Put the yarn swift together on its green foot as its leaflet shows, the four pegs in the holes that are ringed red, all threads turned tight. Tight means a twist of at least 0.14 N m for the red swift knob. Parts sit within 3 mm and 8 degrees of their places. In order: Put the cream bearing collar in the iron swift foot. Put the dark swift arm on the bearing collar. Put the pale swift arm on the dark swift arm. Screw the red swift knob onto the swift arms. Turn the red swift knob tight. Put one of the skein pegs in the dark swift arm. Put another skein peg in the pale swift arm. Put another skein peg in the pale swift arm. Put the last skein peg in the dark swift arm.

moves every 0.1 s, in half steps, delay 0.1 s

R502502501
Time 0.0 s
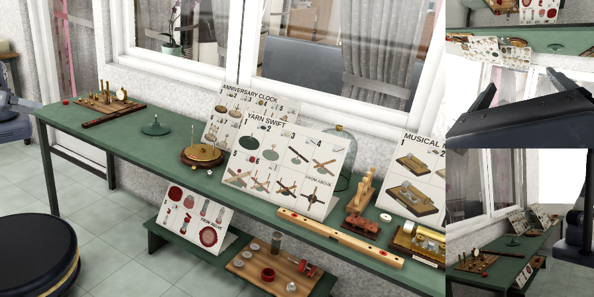C527 R355625551580537547440543567110e296535570

B500499500
B502495500
B504490500
B506485500
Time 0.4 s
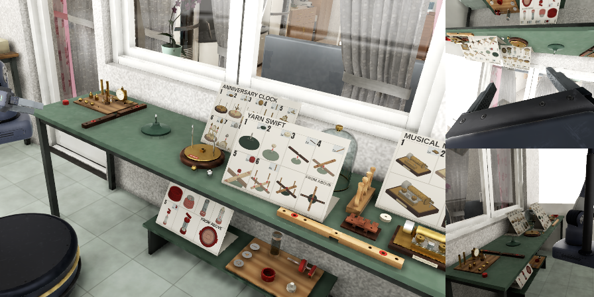C527 R356625551580537547440544567110e297535569

B507481500
B509476500
B510472500
B512467500
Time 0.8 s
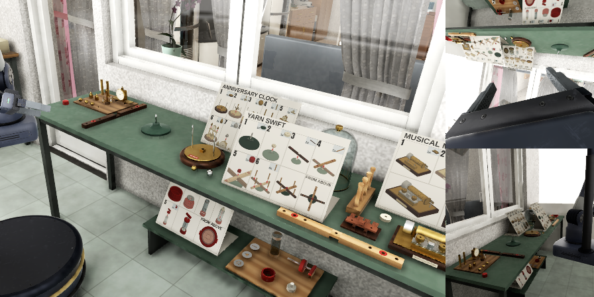C527 R365625546580537547440544567110e304535565

B514463500
B515459500
B517455500
R500502500 B518451500
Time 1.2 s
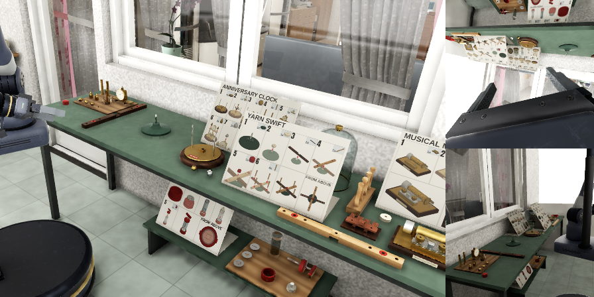C527 R380625537580537547440543567110e319535556

B519448499
B521445499
B522443500
B523439500
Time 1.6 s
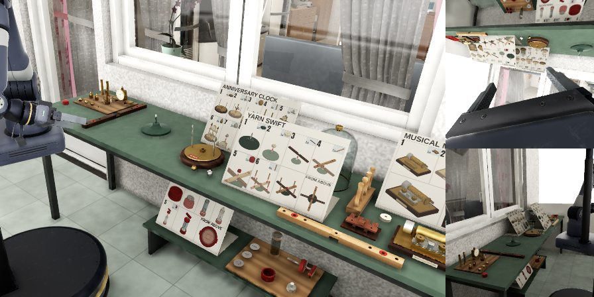C527 R401625524580537547440543567110e339535544

B523436500
B524434500
B525434500
B526432500
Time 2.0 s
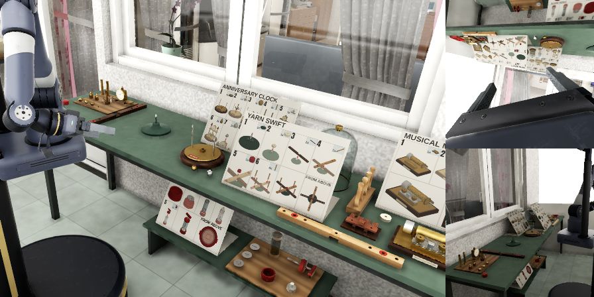C527 R426625509580537547440543567110e364535529

B526431500
B526431500
B526429499
B526429499
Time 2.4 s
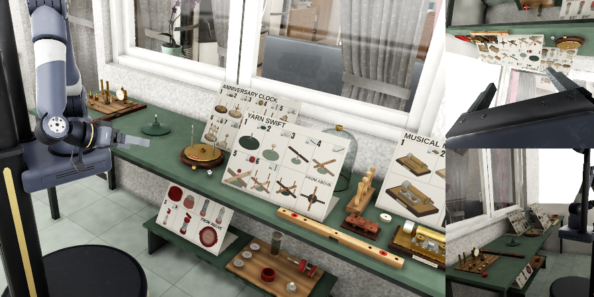C527 R454625492580537547440543567110e391535513

B526430500
B526430500
B526431500
B525433500
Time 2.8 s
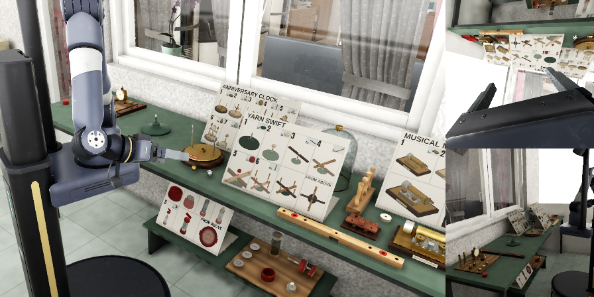C527 R481625475580537547440543567110e419535496

B525433500
B524436500
B523439500
B522441500
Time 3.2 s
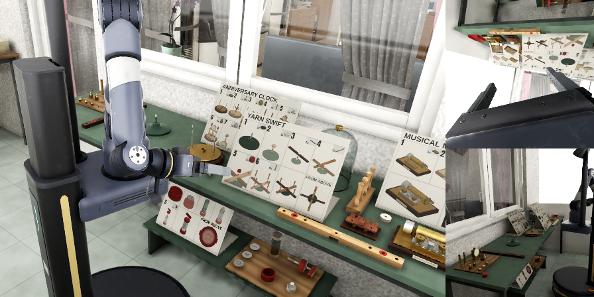C527 R508625460580537547440543567110e445535480

B521443499
B520446499
B519449500
B517453500
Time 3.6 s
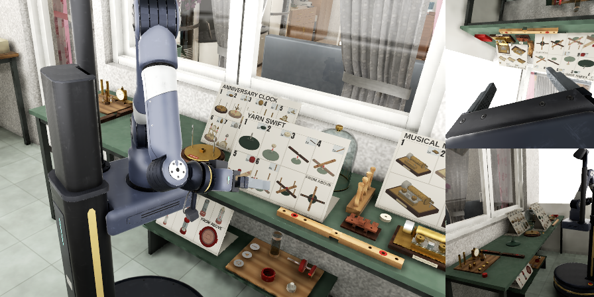C527 R530625446580537547440543568110e468535466

B516457500
B515461500
B513466500
B511469500
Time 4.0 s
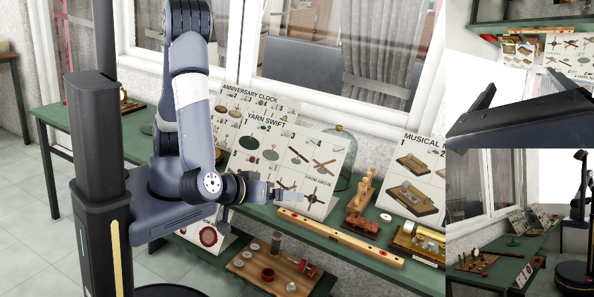C527 R546625436580537547440543568110e485535456

B510474500
B508478500
B506483500
B504488500
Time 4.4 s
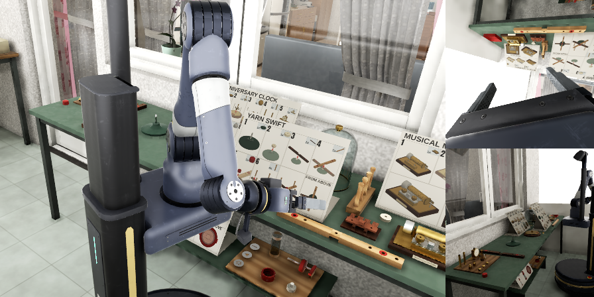C527 R556625430580537547440543568110e496535450

B503493500
hold
hold
hold
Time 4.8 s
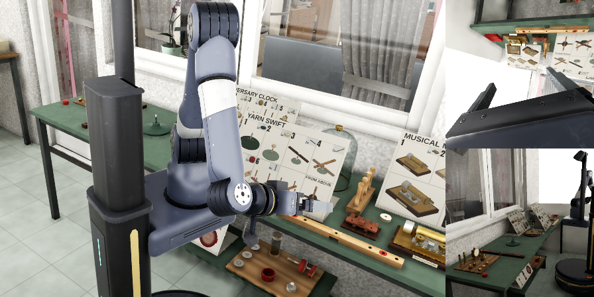C527 R558625429580537547440543568110e499535448

hold
R503504502500500500460
R516508515500500503460
R531516532499502504460
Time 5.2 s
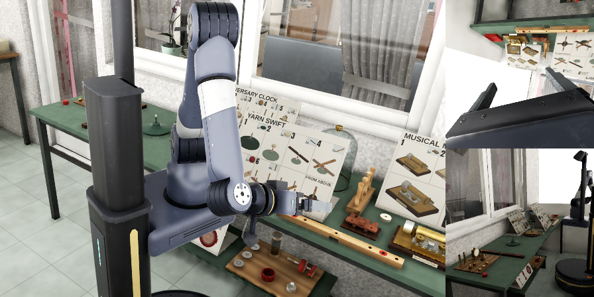C527 R559625429580537547440543568102e499535448

R555526553501504506460
R573536569501506508466
R582542580502506514500
R586542582500506516500
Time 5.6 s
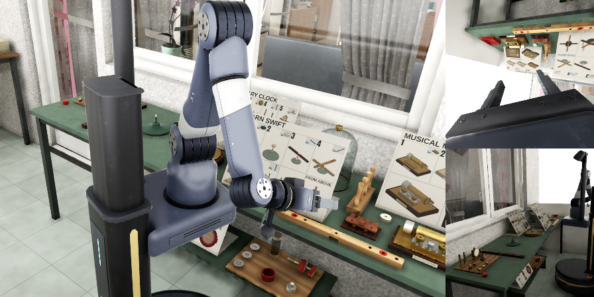C527 R571631442579541545440539570066e505534451

R586542582500508516500
R586544582502510517500
R586546585502510517500
R587546583501510518500
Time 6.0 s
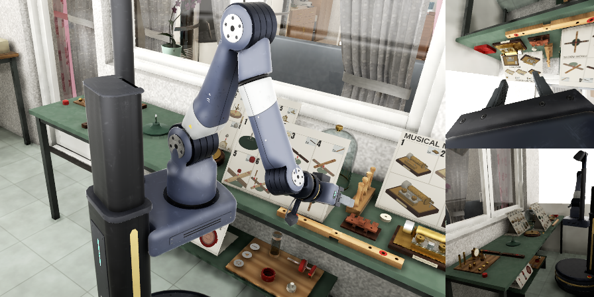C527 R590640459576550541440531574054e517535458

R586544582501510518500
R586542582501510518500
R587544583501510518500
R587544583502510520500
